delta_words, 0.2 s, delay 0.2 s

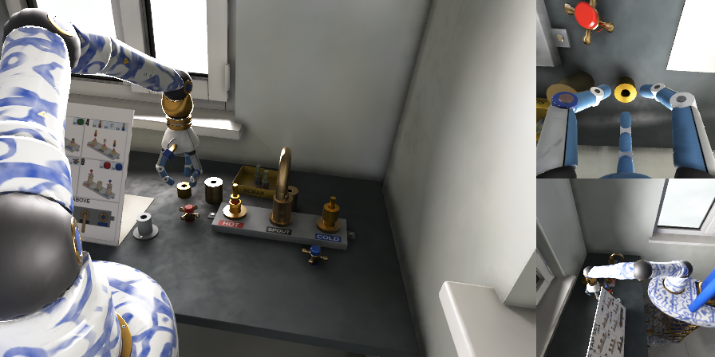R -194 510 816, 1 100 -1, -81 1 58, 48, tips 0 -32 146, 27 15 146, -28 16 146. Base. Camera 564, 3 52 85, 100 -6 0

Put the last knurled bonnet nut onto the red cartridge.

R right 1 down 11 cw 4 close 2t500501500i498499500m502499500 B500500500
